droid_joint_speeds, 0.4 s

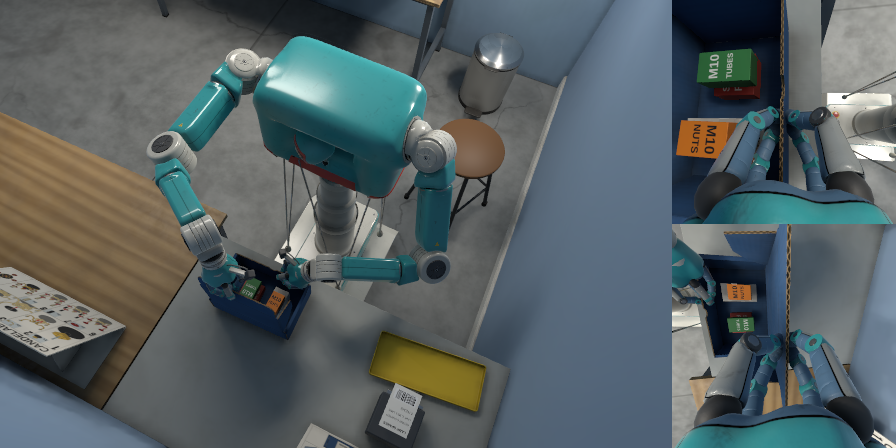R joints 87 24 -53 67 79 -89 99, 568 -14 275, 18 26 -95, 76 -65 -3, 0, tips 0 -7 122, 7 0 122, 0 7 122, -9 0 123. L joints 33 28 -43 107 57 -68 104, 411 24 52, 13 -64 -76, -73 -58 36, 0, tips 0 8 120, 6 0 123, 0 -5 123, -11 0 121. Torso joints 442. Base. Camera 806 362 1435, -40 -18 -90, -45 89 2

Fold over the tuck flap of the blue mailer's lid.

[-0.27, 0.39, -0.27, 1.30, -0.98, 0.47, 0.76, 1.00, 0.000, -0.003, 0.004, 0.000, 0.000, 0.000, 0.000, 0.000, 0.000, 0.003, 0.000, -0.003, -0.01, -0.01, -0.01, -0.03, 0.00, 0.02, -0.02, 1.00, 0.000, 0.000, 0.000, 0.000, 0.000, 0.000, 0.000, 0.000, 0.000, 0.000, 0.000, 0.000, -0.002, 0.000, 0.000, 0.000]
